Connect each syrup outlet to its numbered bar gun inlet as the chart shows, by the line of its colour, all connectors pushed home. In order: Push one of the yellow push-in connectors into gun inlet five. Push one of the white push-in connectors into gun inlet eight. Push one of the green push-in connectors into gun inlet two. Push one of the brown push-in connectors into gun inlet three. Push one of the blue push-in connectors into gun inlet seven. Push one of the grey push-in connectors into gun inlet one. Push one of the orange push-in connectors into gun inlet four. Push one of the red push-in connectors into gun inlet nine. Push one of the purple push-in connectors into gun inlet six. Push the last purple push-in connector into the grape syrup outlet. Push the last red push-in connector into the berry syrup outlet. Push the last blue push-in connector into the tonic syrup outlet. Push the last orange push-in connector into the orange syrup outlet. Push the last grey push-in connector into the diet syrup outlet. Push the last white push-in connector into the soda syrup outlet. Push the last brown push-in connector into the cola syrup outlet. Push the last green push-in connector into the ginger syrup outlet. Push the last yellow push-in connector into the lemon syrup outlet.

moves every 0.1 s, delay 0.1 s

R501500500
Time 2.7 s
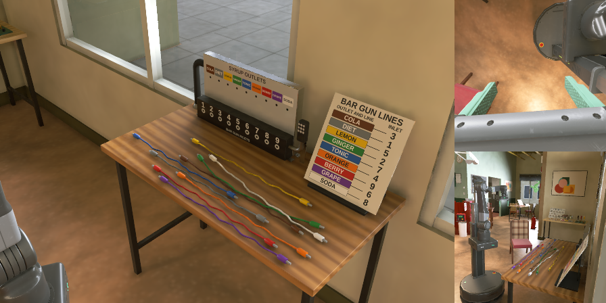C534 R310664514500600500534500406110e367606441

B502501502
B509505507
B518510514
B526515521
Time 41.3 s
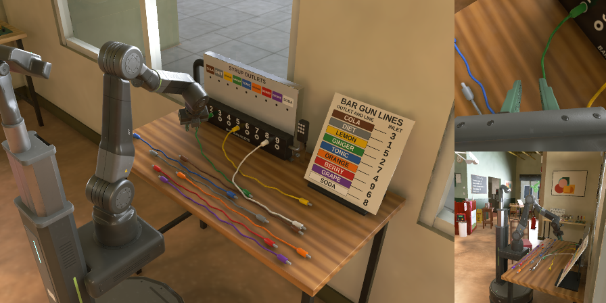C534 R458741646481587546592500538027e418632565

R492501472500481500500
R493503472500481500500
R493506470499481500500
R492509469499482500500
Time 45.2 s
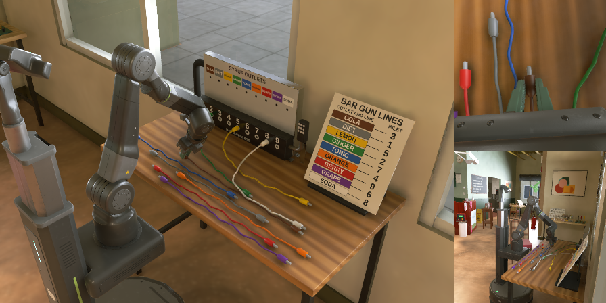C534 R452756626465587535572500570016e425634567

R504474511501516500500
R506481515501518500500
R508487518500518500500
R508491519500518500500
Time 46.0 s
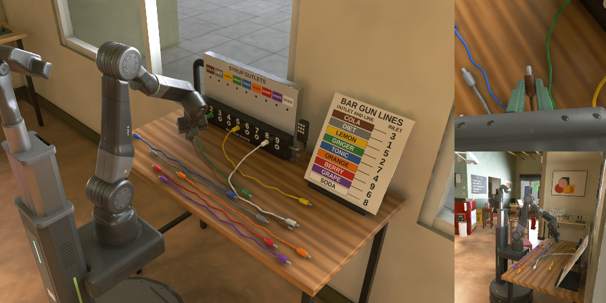C534 R459745642488586549597500524016e417632564

R509498520500518500500
R509498520500518499500
R509498519500519499500
R509498519500519500500
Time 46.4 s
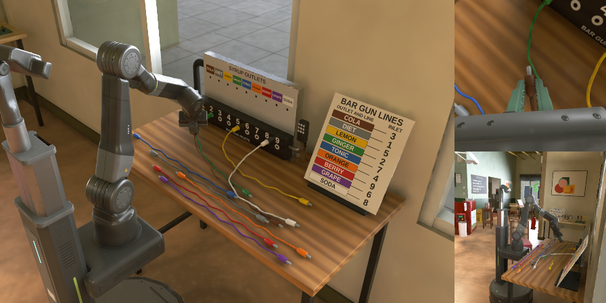C534 R463745651502587550600500497016e416633567

R509498519500518500500
R509498519500518500500
R509497519501518500500
R509497519501519500500
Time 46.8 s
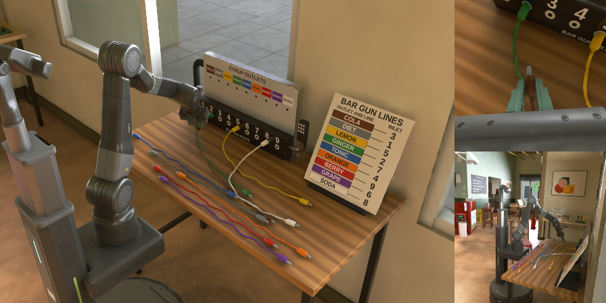C534 R467744659515587547596500470016e416634573

R509498519500519500500
R509499519500518500500
R509500519501518500500
R510502519501518499500
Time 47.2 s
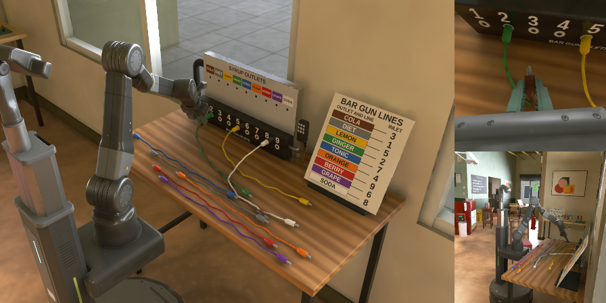C534 R470744668527587542584500446016e416637581

R514509523501515499500
R516516526500511500500
R514517520500506500500
R509514511
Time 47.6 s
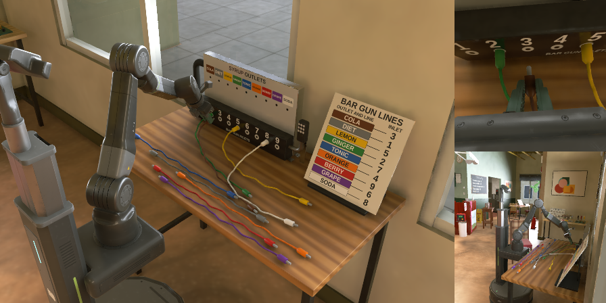C534 R476750678534587536574499432016e419644593

R504507503
hold
hold
R500499499
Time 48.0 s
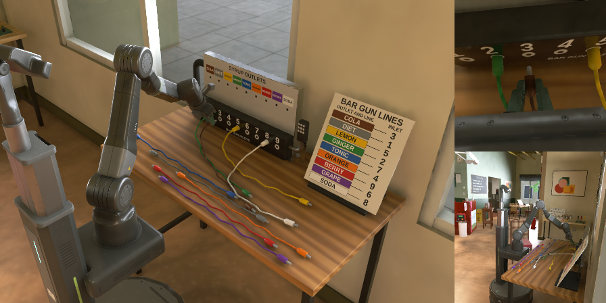C534 R477752680534586537574500432016e420645595

hold
hold
R503499502500501501500
R508499506
R509500508500501501500
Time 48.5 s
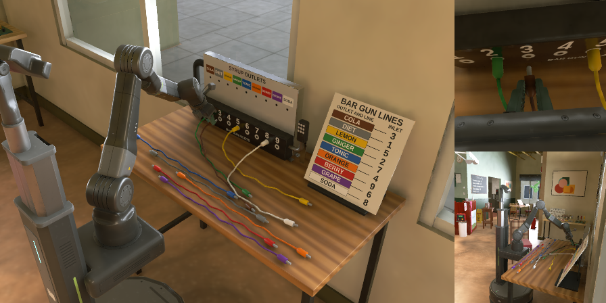C534 R479752681534587536573500432016e421646596

R508500507
R506499506
R506498506
R507499506
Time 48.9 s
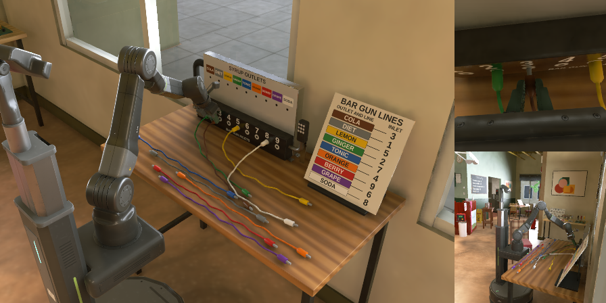C534 R482752684533587536573500431016e423648599

R508499507
R507499507
R508499507
R507499507
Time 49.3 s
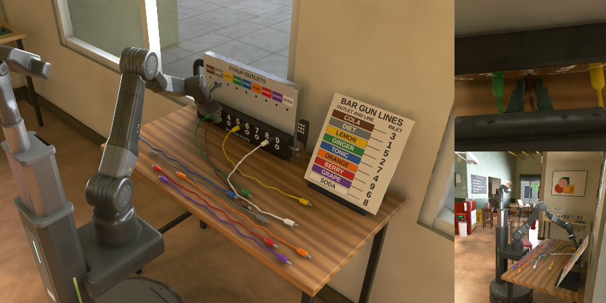C534 R484752686533588535573500431016e424650601

hold
R502499501
R499499499
R499499498
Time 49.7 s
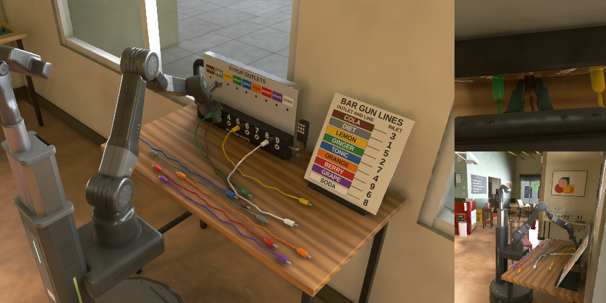C534 R484752686533587536573500431016e424650600

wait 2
R499498498
hold
R500498498
R500499499500500500511
hold
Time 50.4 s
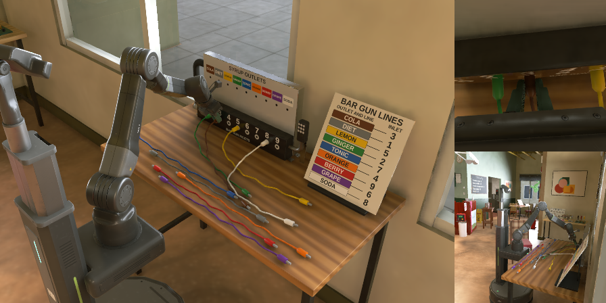C534 R484752686533587536573500432016e424649600

hold
R500499499
R500498499
R499493497
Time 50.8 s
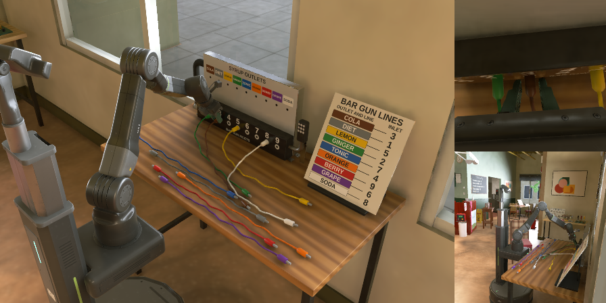C534 R484752686533587536573500432027e424649600

R495486495
R485478491500498500500
R475472487500495500500
R468477488500490500500
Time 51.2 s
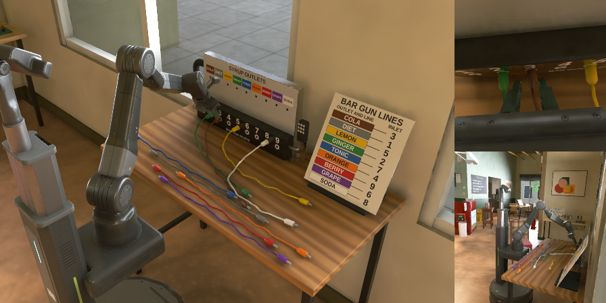C534 R478743683532587537575500434027e420644593

R466488492500485500500
R467497495500482500500
R469499495500481500500
R469500495500482500500
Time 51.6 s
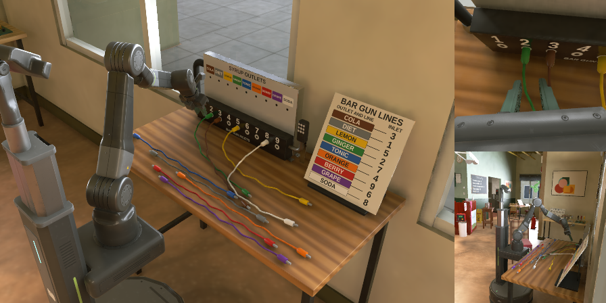C534 R464741680522587544589500455027e415639586

R469500495500482500500
R469499494500482501500
R469499494501482501500
R469499495501481500500
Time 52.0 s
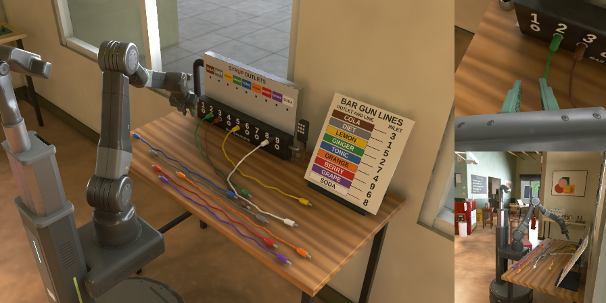C534 R450741678510587549598500480027e412637581

R469499495500481500500
R469500494500482500500
R469500494500482500500
R469499494500482501500
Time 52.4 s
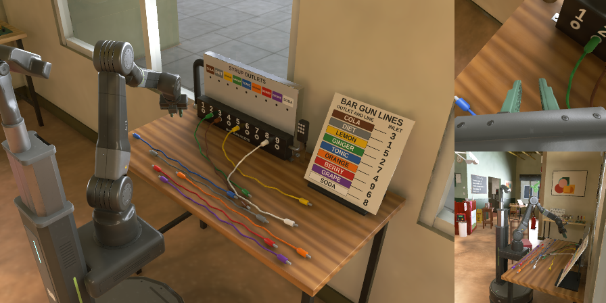C534 R437741675496587550600500508027e409635577

R470499494500482501500
R470499493500481500500
R469500493500481500500
R469500493500482501500
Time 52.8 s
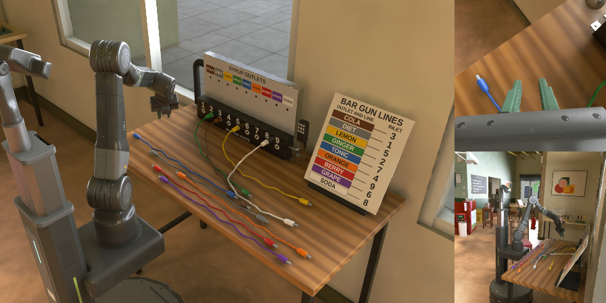C534 R424741673483587547594500535027e407634575

R470500493500482501500
R470500493500482500500
R470501493500482500500
R467505493500482500500
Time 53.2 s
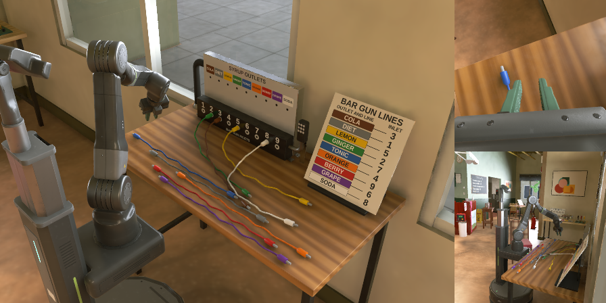C534 R410742670471587541581500559027e405634575

R465509492500483500500
R470511493500489501500
R480510495500495501500
R490506497
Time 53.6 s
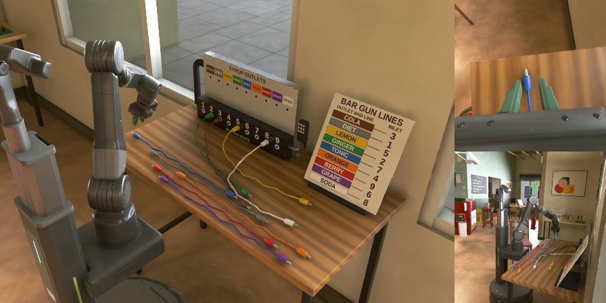C534 R398746667464586535570500572027e403635577

R497502498
R500500499500500500500
hold
hold
R500504499
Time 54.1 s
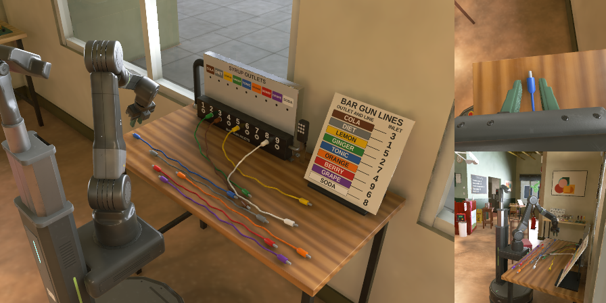C534 R397747667464587535569500572027e403635578

R500510499
R499519499500499500500
R499525500
R499524500
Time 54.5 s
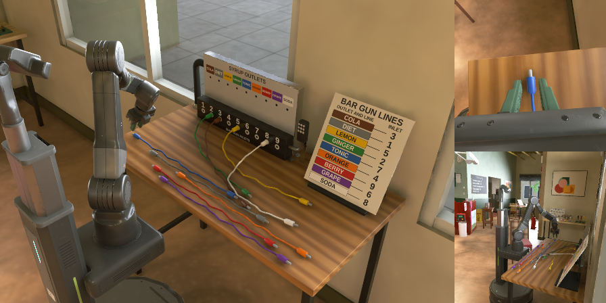C534 R397754667464587534569500573027e403637583

R500518499
R500513498
R500510499
R500506499
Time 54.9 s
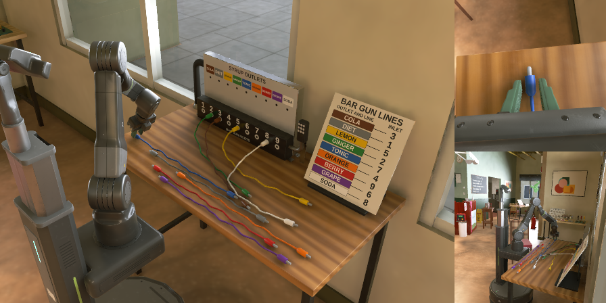C534 R397761667463587534569500573027e403639588

hold
hold
R501499499500500500473
hold
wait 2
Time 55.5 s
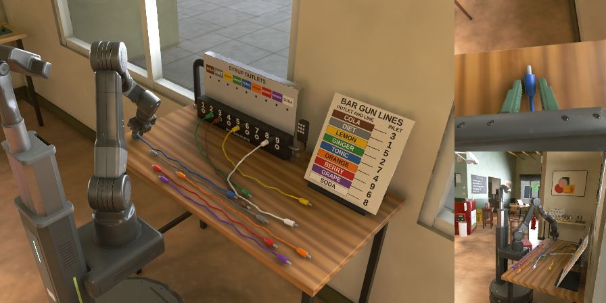C534 R397762667464587534569500573027e403640588

hold
hold
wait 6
R501491498
R503482497
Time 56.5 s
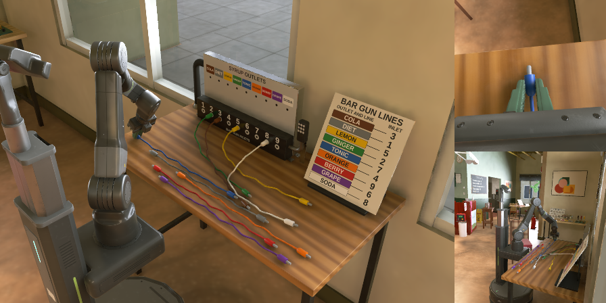C534 R397762667463587534569500573016e403639587

R514474491
R526471485
R536475478
R540482473
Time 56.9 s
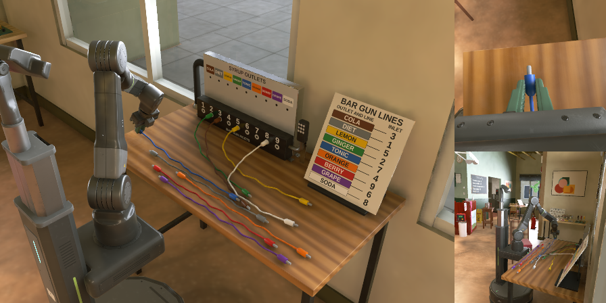C534 R405751663463586534569500573016e406635577

R541489468
R540494465
R540498464500500499500
R540499465
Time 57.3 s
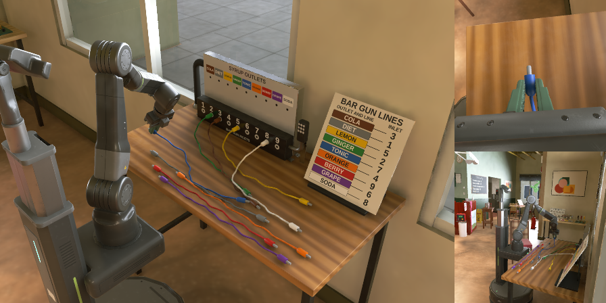C534 R422747649463586535569500573016e411632568

R542499471500504500500
R543500477499509500500
R539500485499514499500
R534499493500517499500
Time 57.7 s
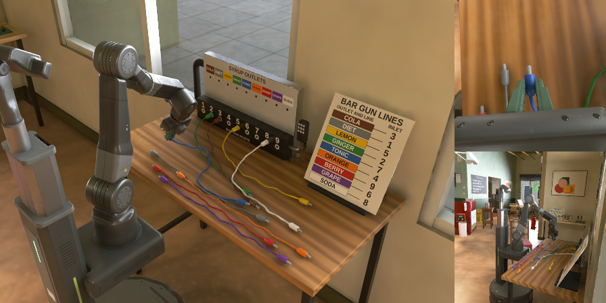C534 R441747638467586538575500566016e416632564

R531498498500519500500
R530498500500519500500
R529498501500519499500
R529499501500518499500
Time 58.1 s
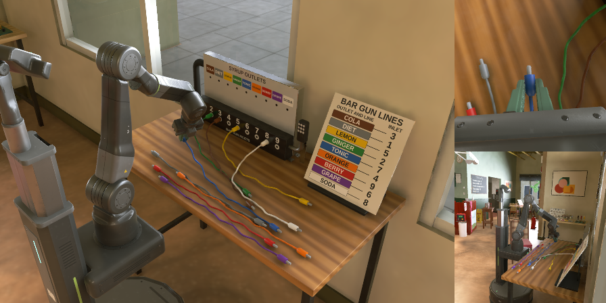C534 R454746638478586545590500543016e418632563

R530499501500518500500
R530498502500519500500
R530498501500519499500
R530498501500518499500
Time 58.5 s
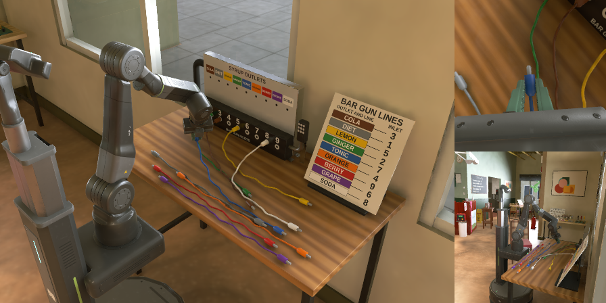C534 R467745639492587549599500516016e420632564

R530498501501518500500
R530498501501519500500
R530498500500519499500
R530498500500518499500
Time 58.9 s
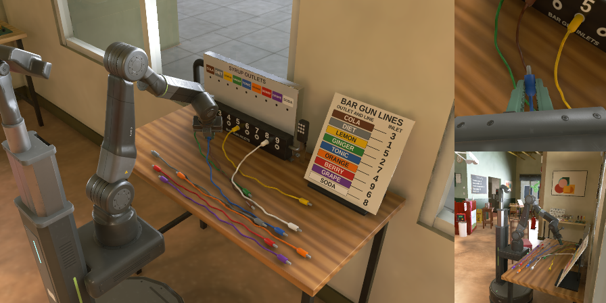C534 R481745640506586550599500489016e423633566

R529498500500518500500
R529498500500519500500
R530498500500519499500
R530499499500518499500
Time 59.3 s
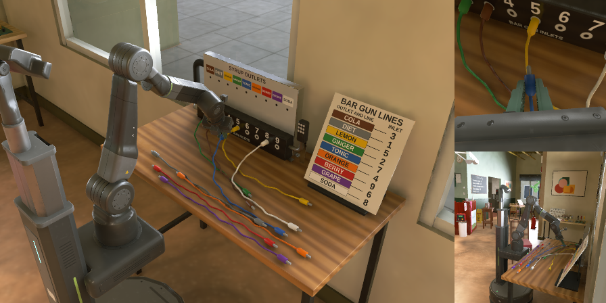C534 R494744640519586547592500462016e426635569

R530499499500518500500
R531499500500518500500
R534505501500516500500
R536512503500513499500
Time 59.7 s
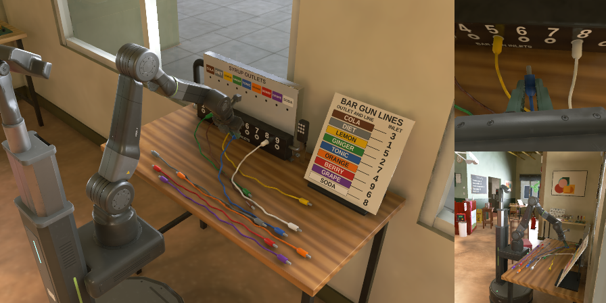C534 R507744641531586540579500439016e432638574

R526516504500507499500
R512515504
R503508502
R500502500500500500500
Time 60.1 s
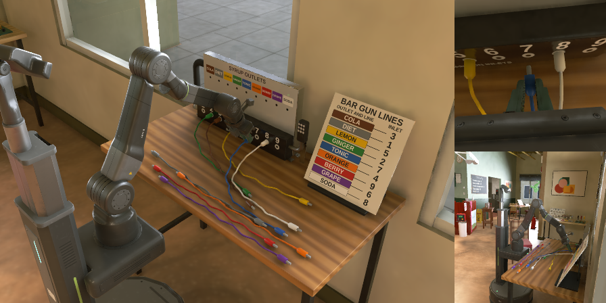C534 R517751643534586537573500432016e438642579

hold
hold
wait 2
R498499500
hold
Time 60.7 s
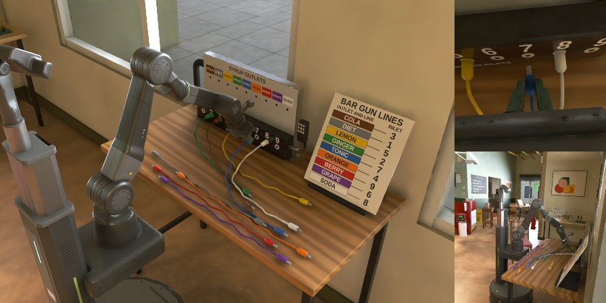C534 R517751643534586537573500432016e438642579

hold
hold
R504501503500501500500
R507502506
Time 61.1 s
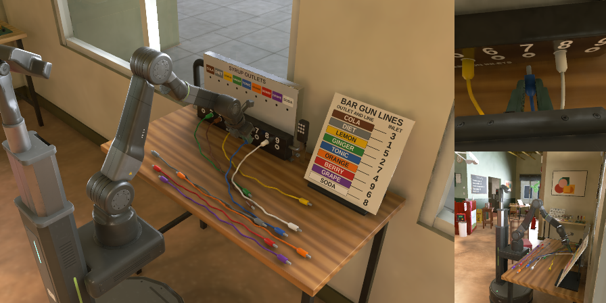C534 R517751643535586537573500432016e438643580

R508501507
R507499507
R506499506
R506499507
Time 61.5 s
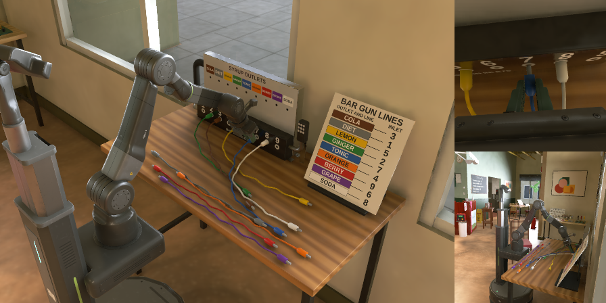C534 R521752647535586536573500432016e440645583

R506499507
R507499508
R506499507
R507499508
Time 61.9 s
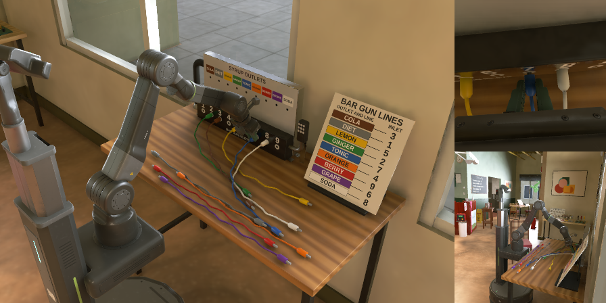C534 R522752648534587535573500431016e442646584

R507499507
R504499504
R501499501
R498499498
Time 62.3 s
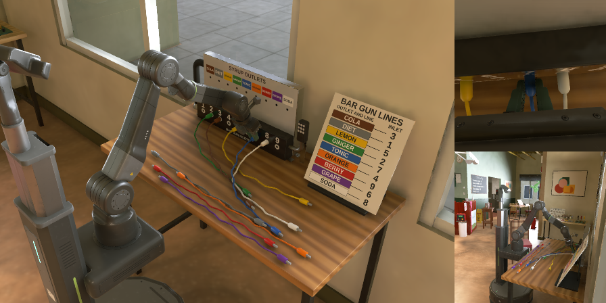C534 R523752649534587536573500432016e442647585

hold
R498499498
hold
hold
R499499499
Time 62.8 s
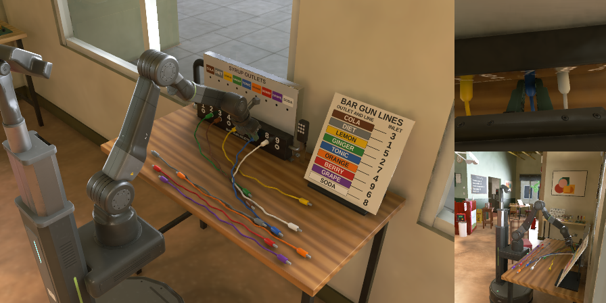C534 R523752649535586537573500432016e442646584

R500499500500500501511
hold
hold
hold
R499498499
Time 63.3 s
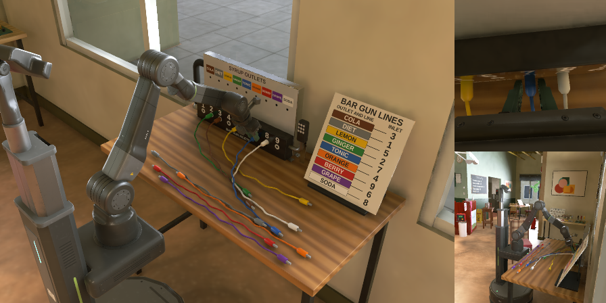C534 R523752649534587537573500432027e442646584

R497491497
R492483493
R479475490500497499500
R467472488500494499500
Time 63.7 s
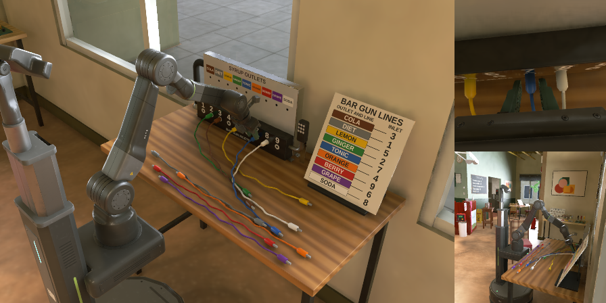C534 R521747647534587537573500432027e437642580

R460481490500488500500
R458493494500483501500
R459499497500481501500
R459500497500480500500
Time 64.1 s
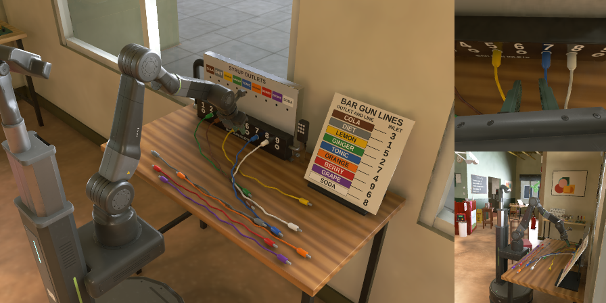C534 R504741644526586543585500447027e428636571

R459500496500480500500
R460500496500480500500
R461500496500481500500
R461500496500481501500
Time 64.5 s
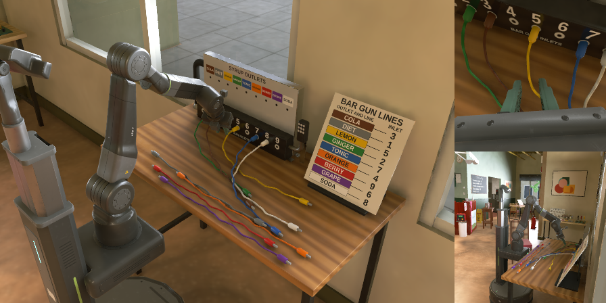C534 R487741642513586549597499475027e422633565

R460500496500480501500
R460500496499480500500
R460500495499480500500
R461500495500480501500
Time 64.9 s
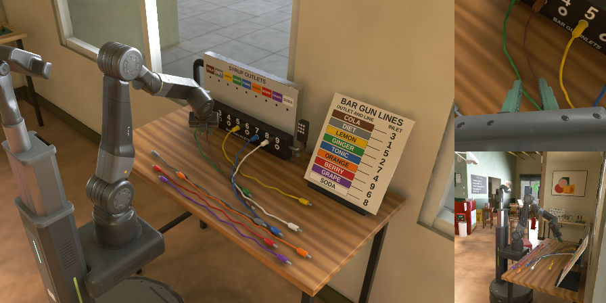C534 R470741640499587550600499504027e417631561

R461500495500481501500
R461500495500481500500
R460500494500481500500
R461500494500481501500
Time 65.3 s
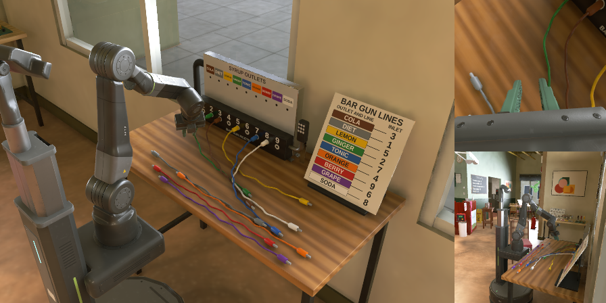C534 R453741638485587547595499532027e412630557

R461500494500480501500
R461502494500480500500
R458507494500482500500
R457510494500484501500
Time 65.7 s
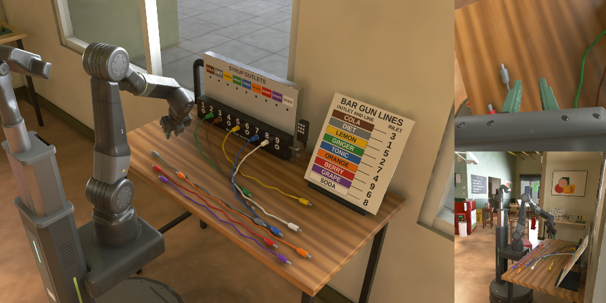C534 R435742635472587541581499558027e409629555

R466511495500490501500
R479510496500496500500
R490507498500499500500
hold
